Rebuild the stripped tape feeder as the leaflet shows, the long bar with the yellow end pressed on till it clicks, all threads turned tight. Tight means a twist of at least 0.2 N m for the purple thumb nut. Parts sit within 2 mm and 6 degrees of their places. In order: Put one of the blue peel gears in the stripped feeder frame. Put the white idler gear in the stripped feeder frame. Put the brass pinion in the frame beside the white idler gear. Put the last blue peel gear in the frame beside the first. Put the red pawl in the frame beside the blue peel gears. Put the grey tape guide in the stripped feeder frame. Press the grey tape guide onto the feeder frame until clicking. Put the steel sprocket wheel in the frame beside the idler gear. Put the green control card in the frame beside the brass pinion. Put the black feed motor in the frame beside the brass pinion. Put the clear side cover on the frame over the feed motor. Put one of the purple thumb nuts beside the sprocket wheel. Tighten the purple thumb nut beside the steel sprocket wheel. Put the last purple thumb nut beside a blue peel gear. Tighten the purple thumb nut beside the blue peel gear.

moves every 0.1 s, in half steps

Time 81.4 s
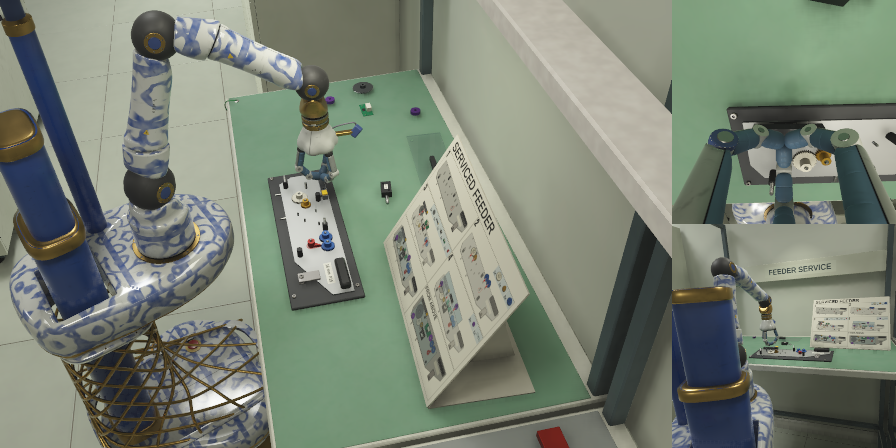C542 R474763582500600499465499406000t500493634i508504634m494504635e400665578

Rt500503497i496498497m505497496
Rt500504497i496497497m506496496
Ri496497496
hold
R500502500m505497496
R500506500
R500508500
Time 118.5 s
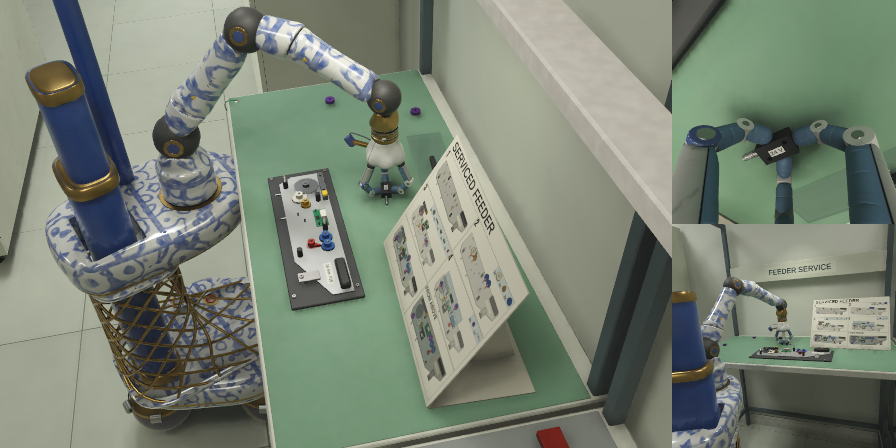C542 R511772580500600500586501551025t500477632i516509632m482511632e440679606

Ri498499499
Rm502497498
hold
Ri499499499m502496498
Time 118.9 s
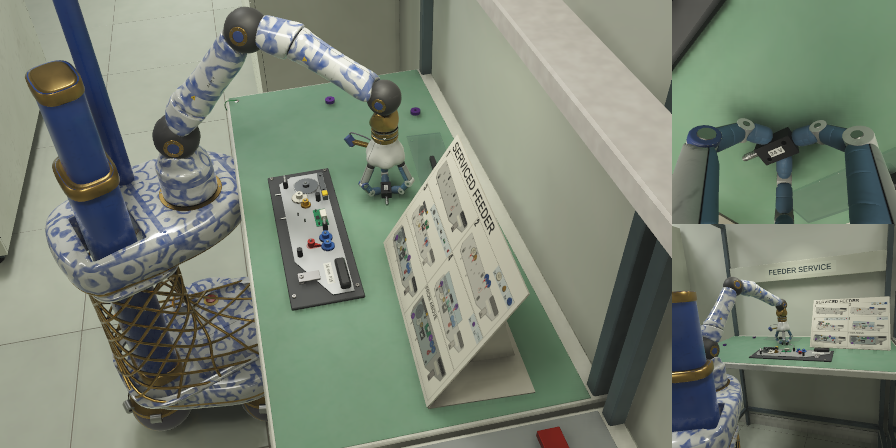C542 R511772580500600500586501551025t500478632i516509632m482511632e440679606

hold
R500498500
R500488500
R497478499500502500500
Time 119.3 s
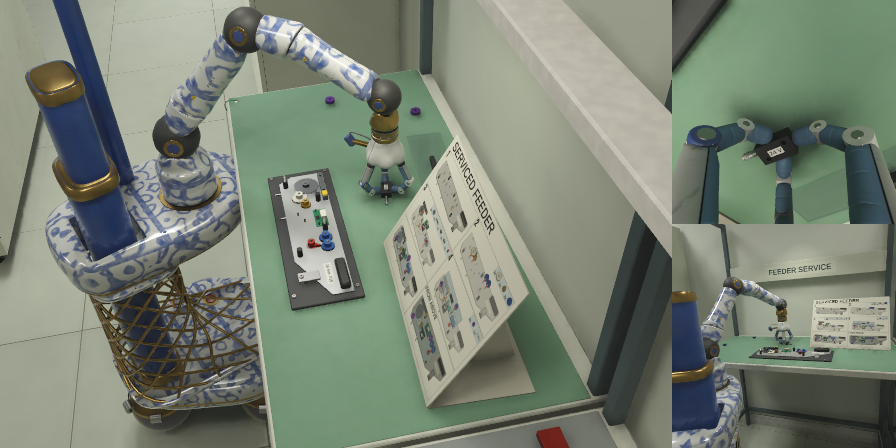C542 R511771580500600500586500551025t500478633i516509632m482510632e440679606

R488466494500508500500
R476458487500518500500
R469462483500540500500
R466474482500562500500t500504498m503495498
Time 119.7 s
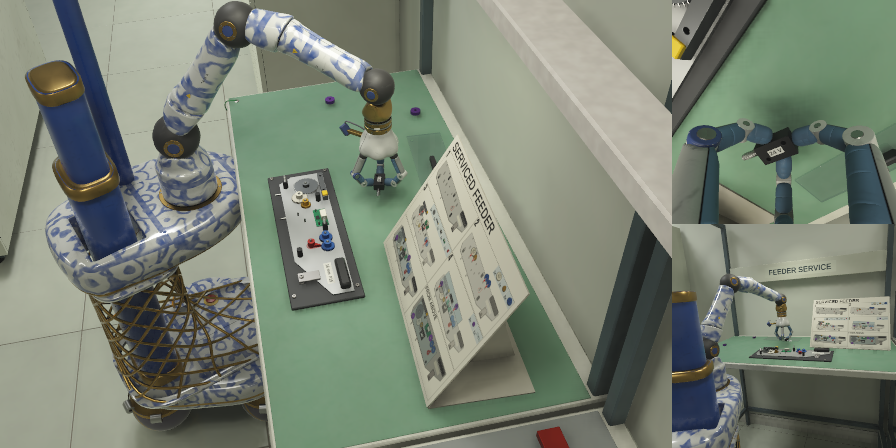C542 R507763577500600500593500537025t500478633i516509632m482510632e435675606

R466484482500570500500t500504497i498498499m503495497
R466486482500572500500t500505497m504494497
R465488481500572500500
R464490479500572500500
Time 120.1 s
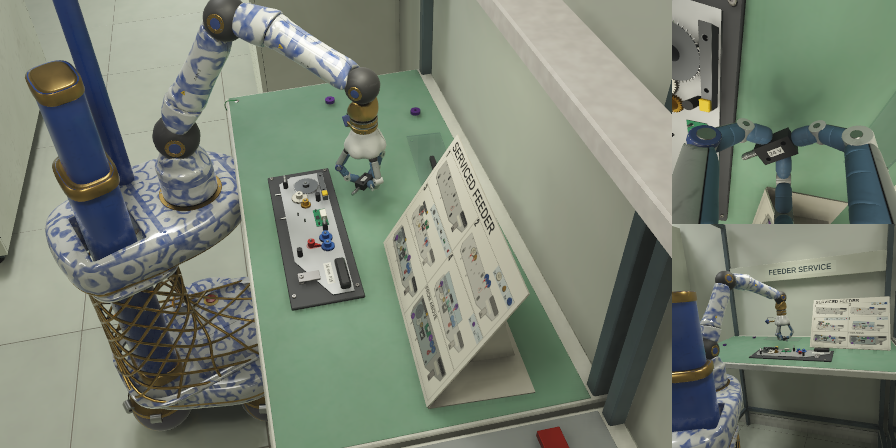C542 R499760573500600500599500484025t500478632i516508632m482510632e430672607

R464492479500572500500
R464492479500572500500e482490510
R462494480500572500500e482492510
R463494482500572500500
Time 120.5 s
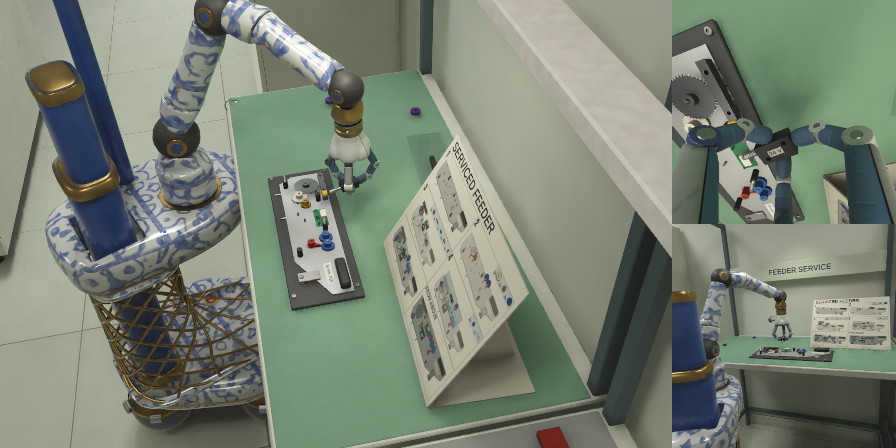C542 R491759569500600500575500434025t500478632i516508632m482510632e425670609

R463494482500572500500
R465496481500570500500i500499500m504494496
R464496479500572500500
R464496479500572500500
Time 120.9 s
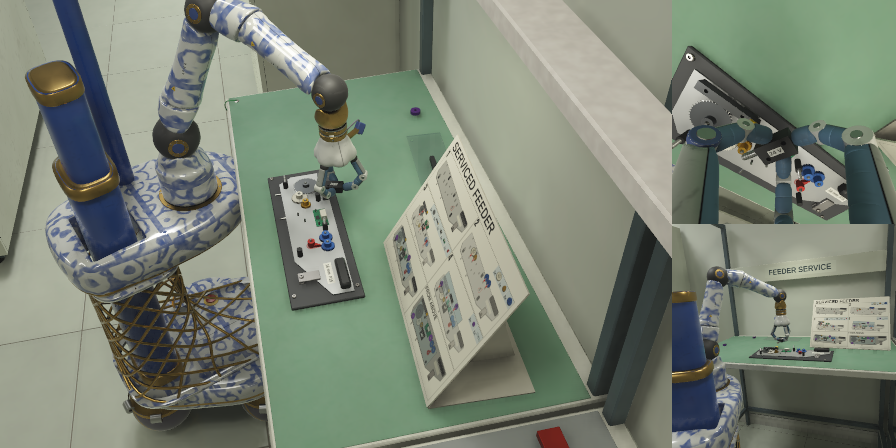C542 R484758565500600500537500407025t500478632i516508632m482510632e421668609

R462496480500572500500
R462498480500572500500
R464498479500572500500
R465500481500570500500
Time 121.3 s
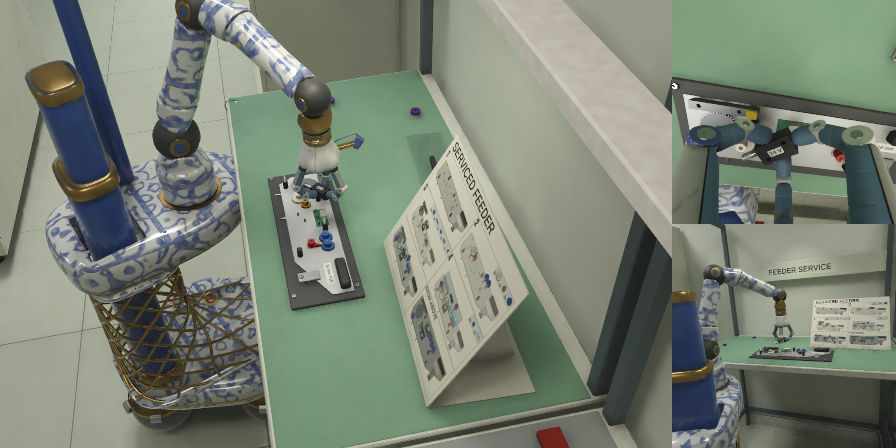C542 R475757560501600500476500403025t500477632i516508632m482510632e416666609

R462502480500570500500
R462502480500570500500
R461510478501562502500
R461516478501548502500
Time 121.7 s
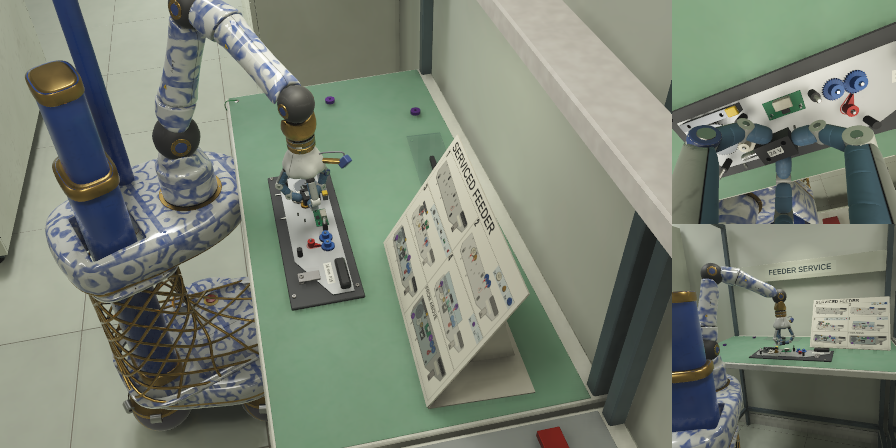C542 R468758556501600500436500423025t500477632i516508632m482510632e413665609

R473522485498526501500
R488522494498508501500t500504497i500499500m504495497
R499516498t500503498i501500500m503496498
hold
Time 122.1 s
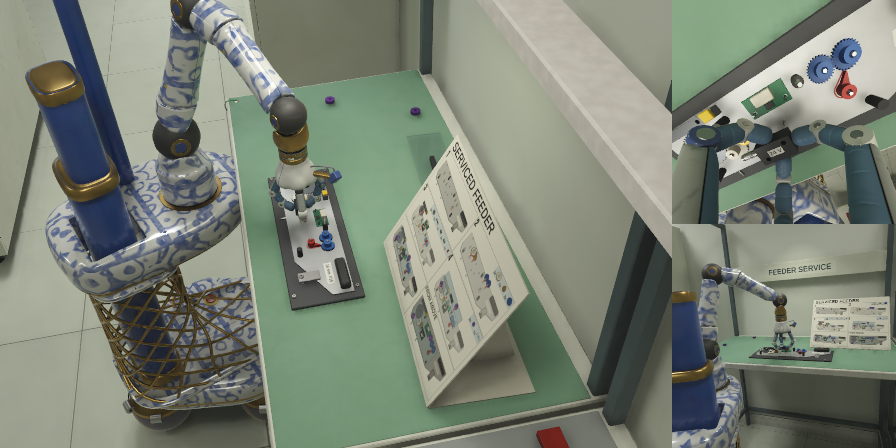C542 R463763554500600500424500436025t500477632i516508632m482510632e415665609

Rt500504498
Ri496499498m503497498
R500500500t500502499i498500499m502498499
Ri499500500m501498499
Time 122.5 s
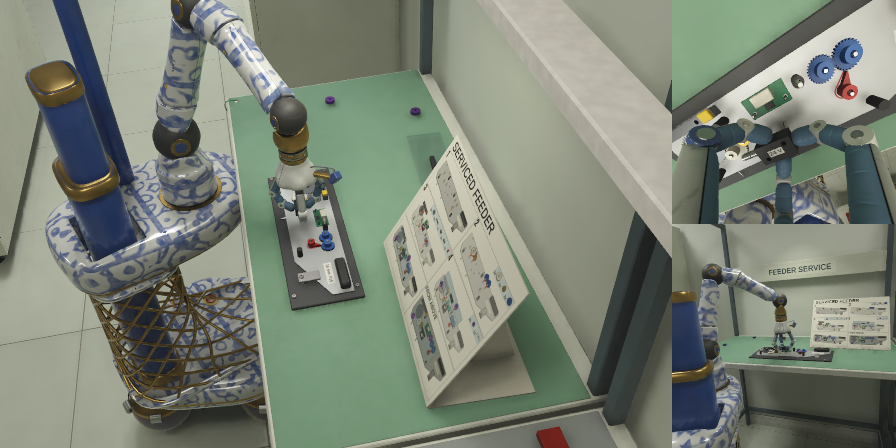C542 R463763554500600500424500435025t500478632i516509632m482510632e415665609

Rm502497499
Rt500503498i499499499m503497498
hold
R500504500502498499500
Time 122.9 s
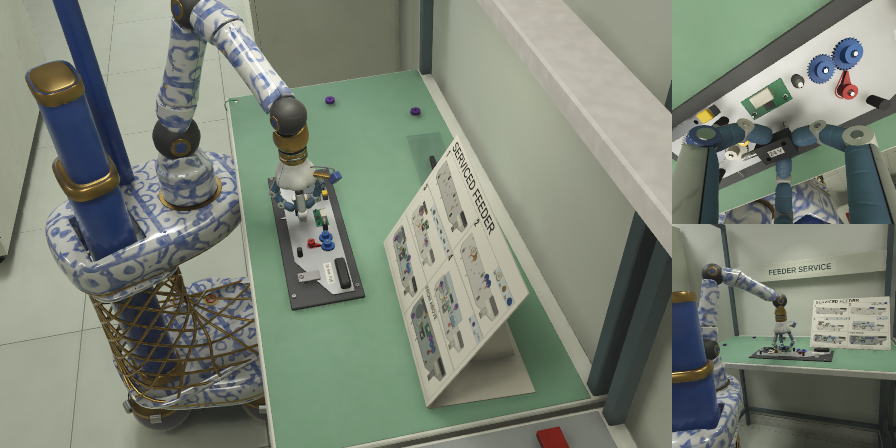C542 R463763554500600500424500435025t500478632i516509632m481510632e415665609

R502508499503496498500
R501510497504496499500
R501512497506496498500
R500512500
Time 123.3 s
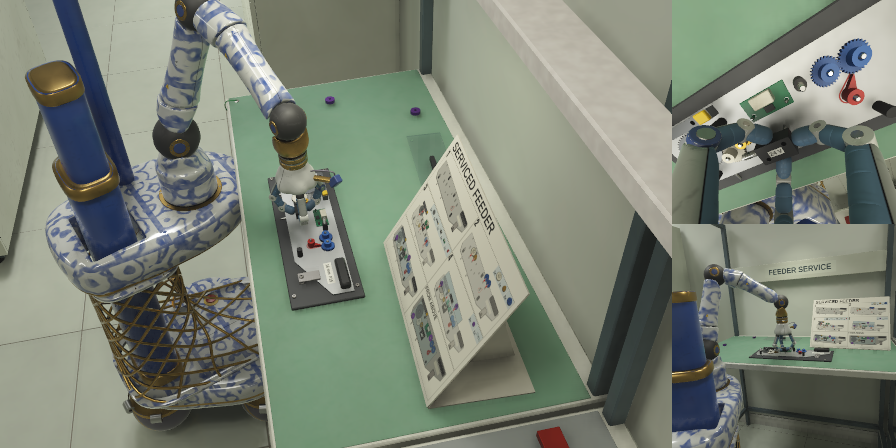C542 R463766553501600503426503433025t500478632i516509631m482510632e417666608

R500508500
R500504500
R500506500
R500508500
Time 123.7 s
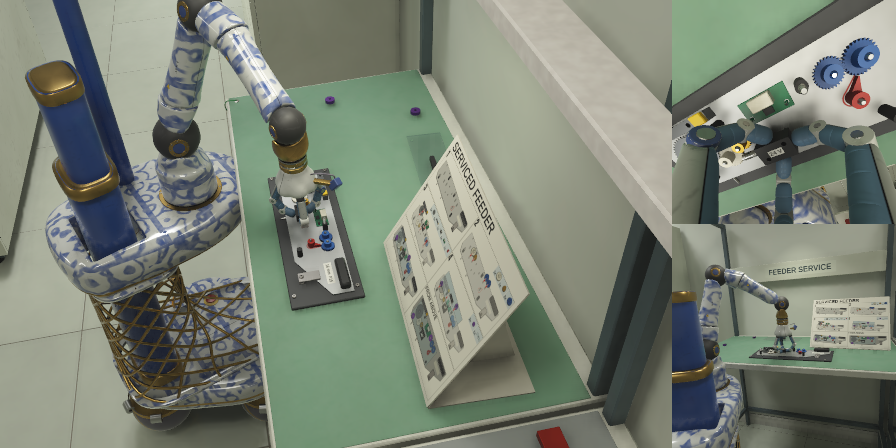C542 R463767553501600503426503433025t500478632i516509631m482510632e418667608

R500508500
R500506500
R500506500
R500508500i500498500
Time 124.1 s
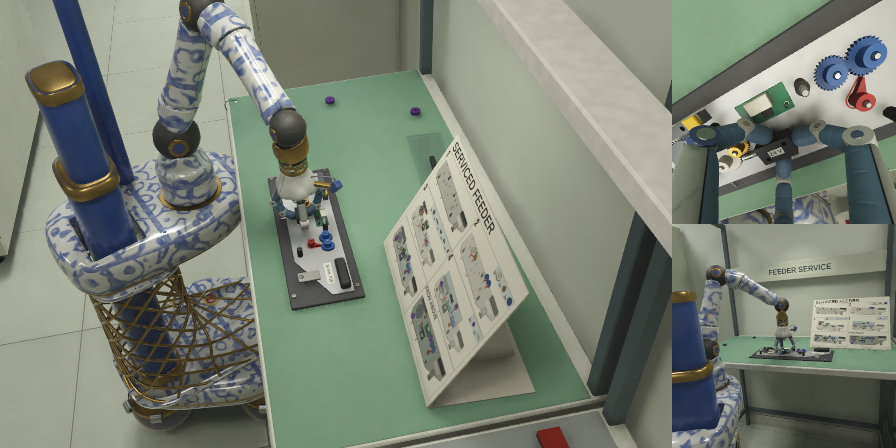C542 R463769553501600504426503433025t500478632i516509631m482510632e419667608

hold
R500500500t500502499i499498499m503496498
hold
Rt500503499
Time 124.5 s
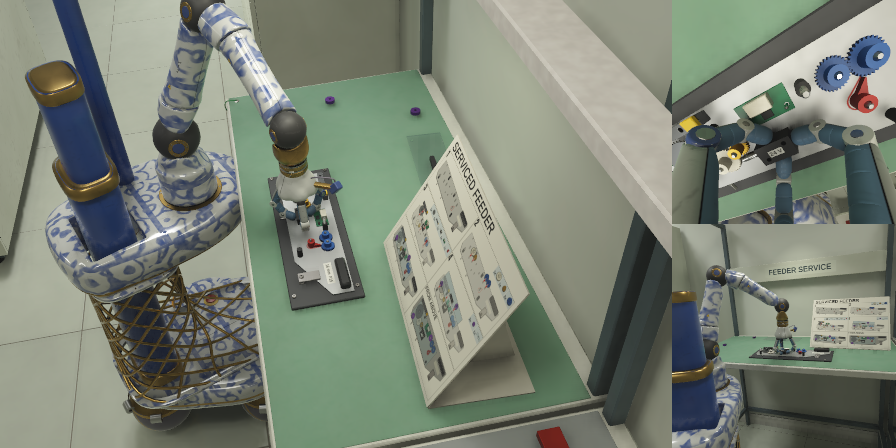C542 R463769553501600504426504433025t500478632i516508632m482510632e419667608

hold
hold
R500500500
hold
Rt500501499i499499499m501498499
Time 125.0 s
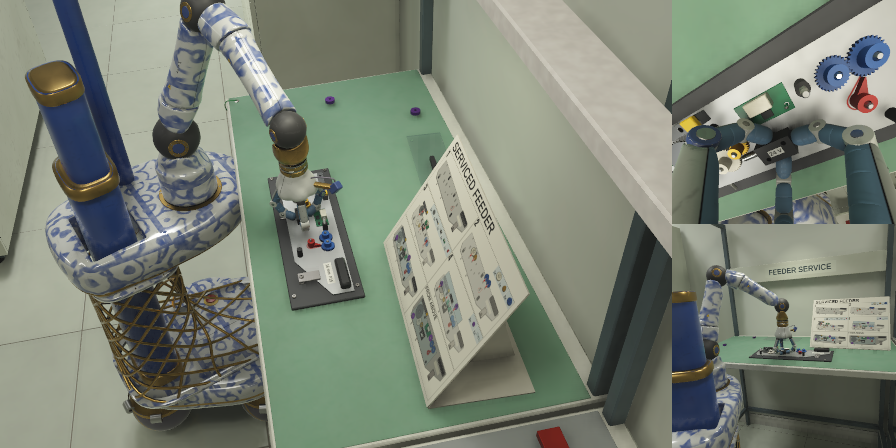C542 R463769553501600504426503433025t500478632i516508631m482510632e419667608

R500498500t500499500i501500500m499500500
Ri501501500m499501500
Rt500498500i502501500m498501500
hold
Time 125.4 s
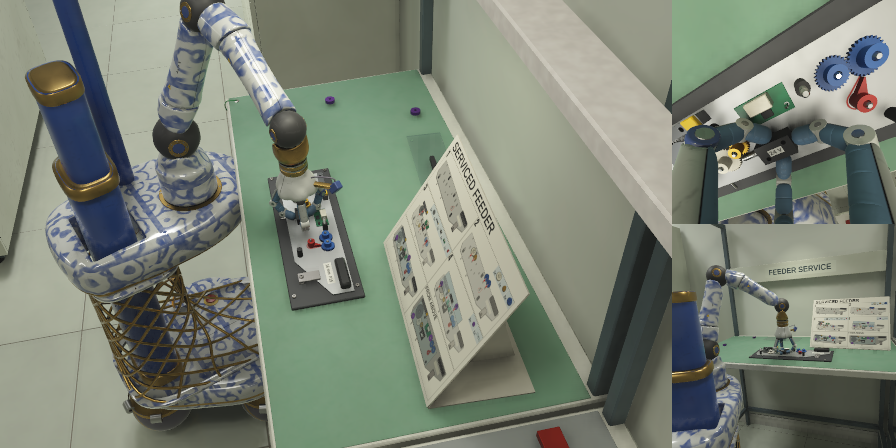C542 R463769553501600504426503433027t500477632i517508632m481511632e419667608

hold
R500490500i503502500m499501500
R501478502t500502500i501502501m501500500
R509464506
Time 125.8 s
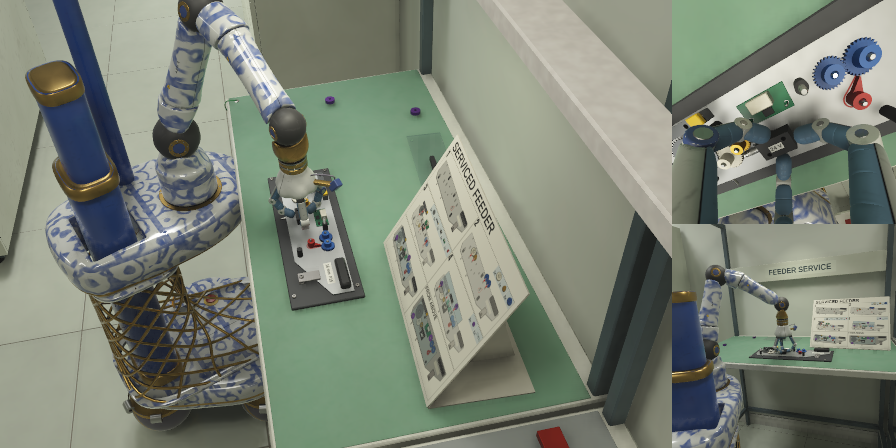C542 R463767553501600503426503433030t500476632i520510632m480512632e418667608

R525456515501502502500t500502501
R550458531500510500500
R577466549500518500500i500501500
R595478561500524500500
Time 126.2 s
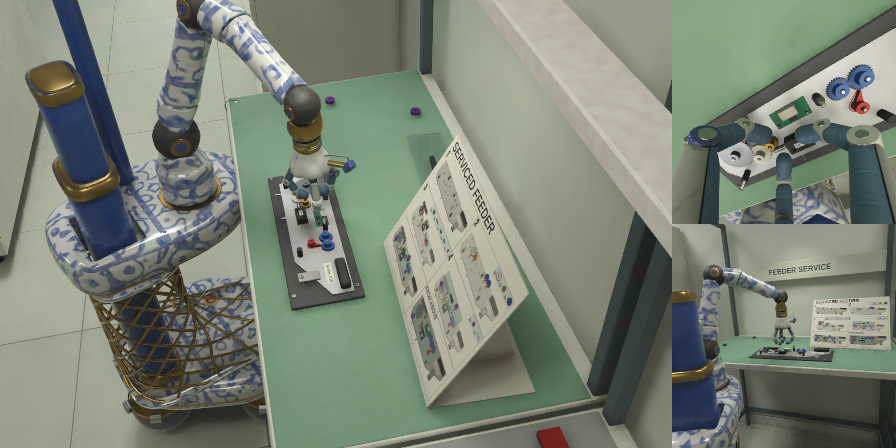C542 R474758560501600503421503438029t500477633i519511632m481511632e419667611

R602488563498526501500
R603496565500528500500
R606500565500528500500
R606500565500526500500
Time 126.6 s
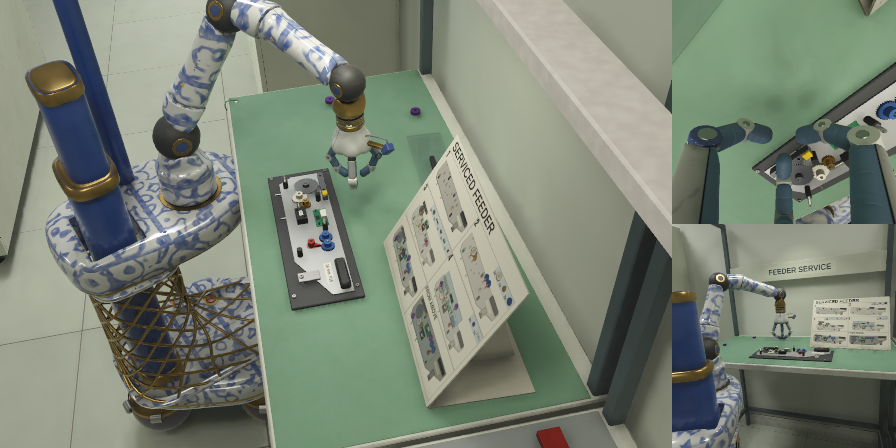C542 R493756572501600502411501454029t500477633i519511632m481511632e432675619

R606502565499526498500
R604502567499528498500
R604502567500528500500
R602506563500526500500
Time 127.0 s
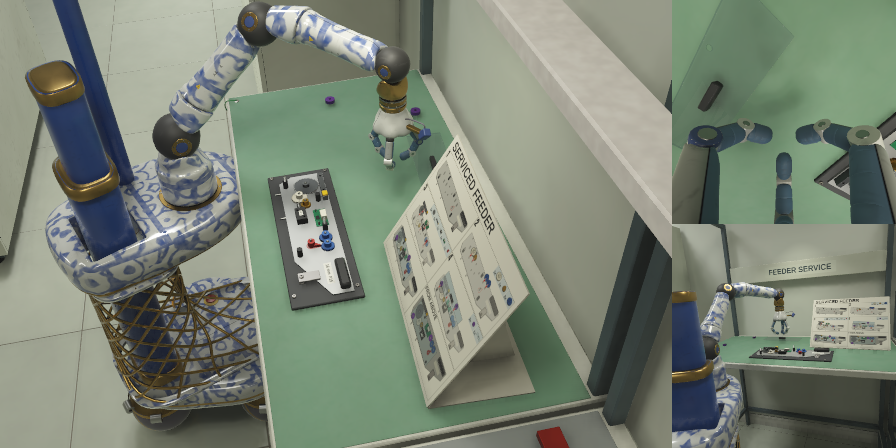C542 R519757588499600501403500475029t500477633i519511632m481511632e447687624

R599510558499524498500
R582514548501518497500
R562520537502510499500
R536522521
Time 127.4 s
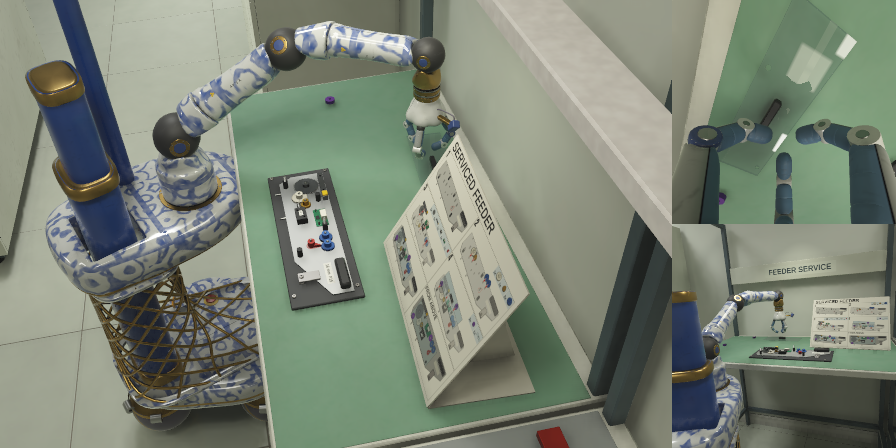C542 R537760599499600500401499488029t500477633i519511632m481511632e460702622

R517522507501502497500
R506512501
hold
hold
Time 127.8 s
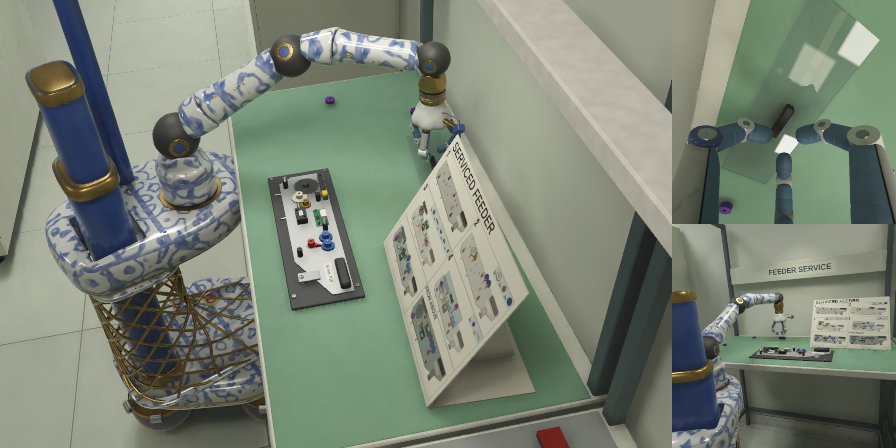C542 R539763600500600500401500489029t500477633i519511632m481511632e461704622

R499500498
hold
hold
hold
R502512496
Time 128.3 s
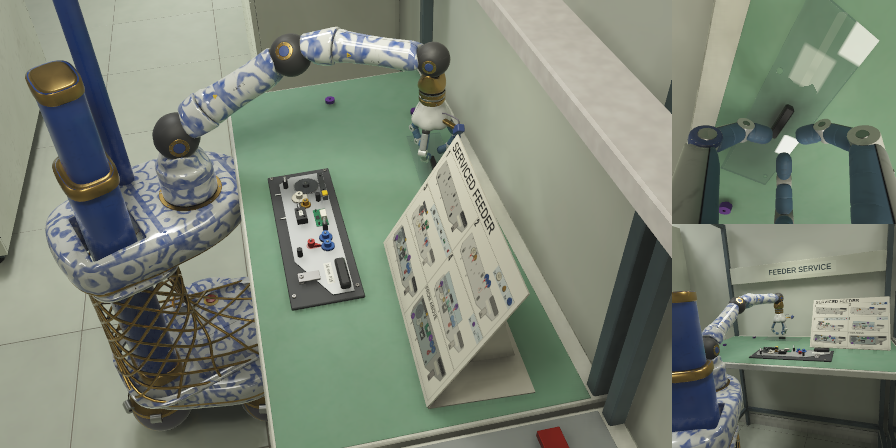C542 R539763600500600500401500489029t500477633i519511632m481511632e461704622

R503524493
R503532493500502500500
R501532497
R500524500
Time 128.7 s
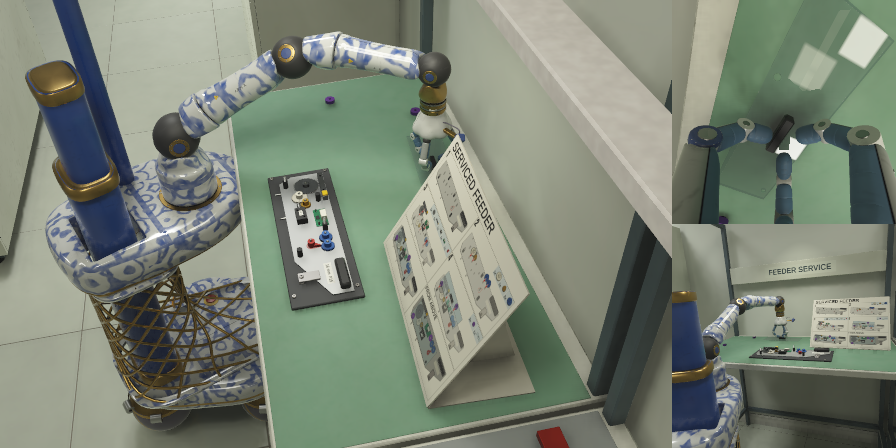C542 R539769599500600500400500490029t500477633i519511632m481511632e462706622

R500514500
R500506500
hold
Rt500503499i498499500m502499500
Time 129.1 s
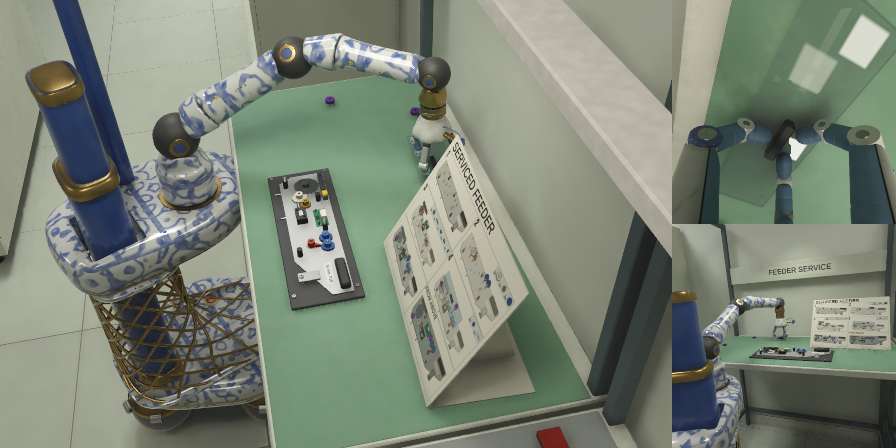C542 R539771599500600500400500490029t500477633i519511632m481511632e462706623

Rt500505499i496497500m504498500
hold
Rt500504500i496497500m504498500
Rt500503500i496498500m504498500
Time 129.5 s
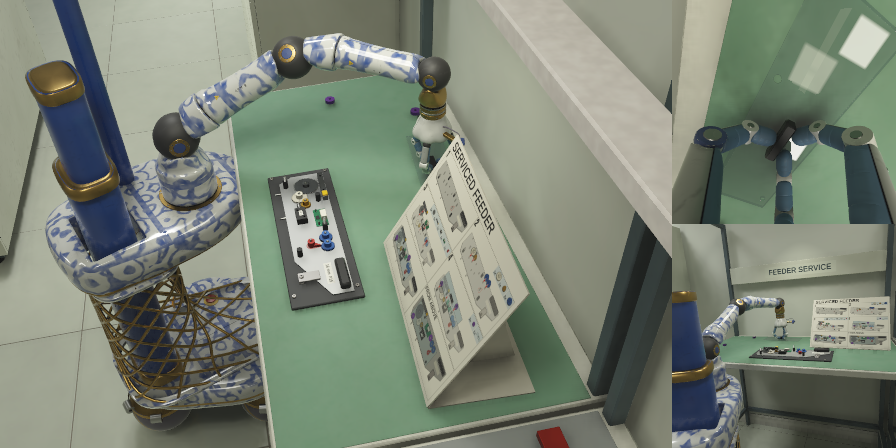C542 R539771599500600500400500490019t500482632i515509633m485509632e462706623

Rt500498500i496498500m504498500
Ri496497500m504497500
Ri495497500m499500500
Ri498498500
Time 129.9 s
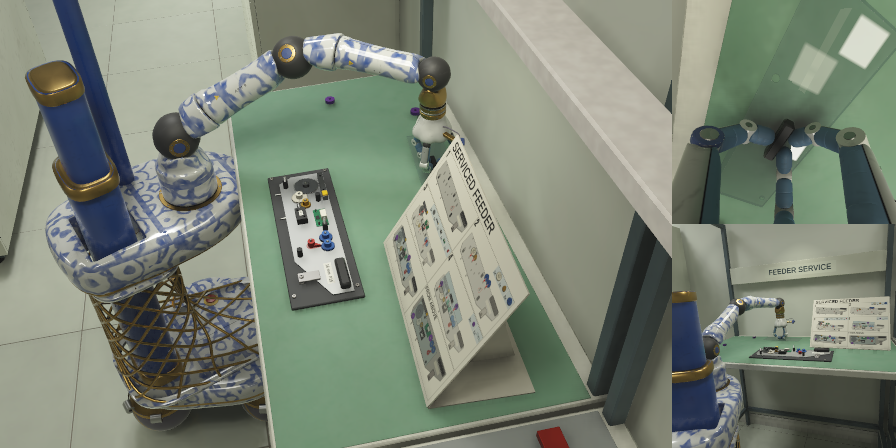C542 R539771599500600500400500490016t500480632i511507633m487508633e462706623

Rt500503499i498499498m502499498
Rt500505498i496498496m506496497
Rt500505498i496497496m507496497
Rt500505498i496497496
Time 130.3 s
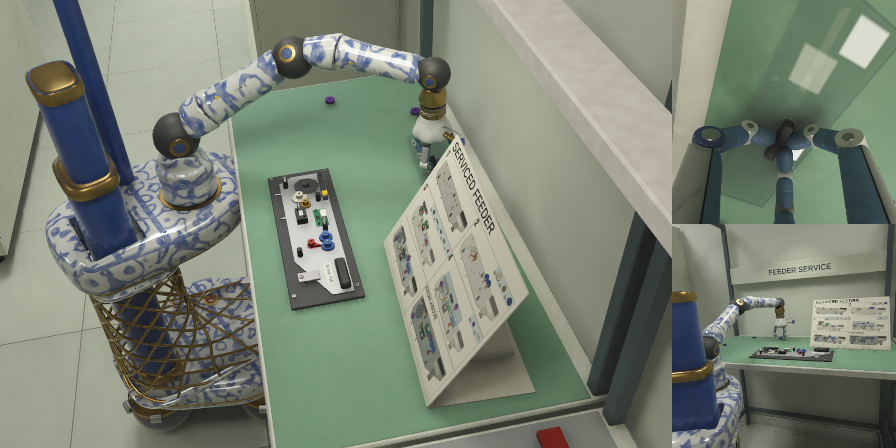C542 R539771599500600500400500490011t500482632i509506631m491507631e462706623

Ri497496498
Rt500505498
hold
Rm502497498
R500498500
R500490500
R499480498
